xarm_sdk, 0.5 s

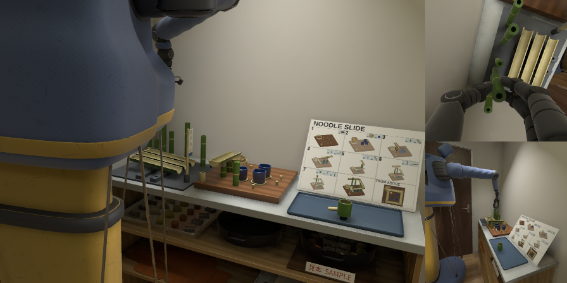R 885 117 1043, -4 0 -100, -100 -3 4, 11, tips 0 -17 176, 15 16 177, -15 17 178. Base. Camera -751 -500 1341, 94 22 -24, 23 -97 3
arm.set_servo_cartesian([885.0, 117.1, 1043.4, 177.6, 0.2, -88.4])
arm.set_gripper_position(60)
arm.move_thumb(0.0, -16.8, 176.2)
arm.move_index(15.2, 15.9, 177.5)
arm.move_middle(-15.2, 17.0, 177.6)
base.move(0.0, 0.0, 0.0)

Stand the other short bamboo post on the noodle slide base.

arm.set_servo_cartesian([885.3, 117.6, 1064.8, 177.6, 0.1, -88.4])
arm.set_gripper_position(0)
arm.move_thumb(0.0, -10.8, 173.2)
arm.move_index(15.2, 11.9, 175.6)
arm.move_middle(-15.2, 11.0, 175.7)
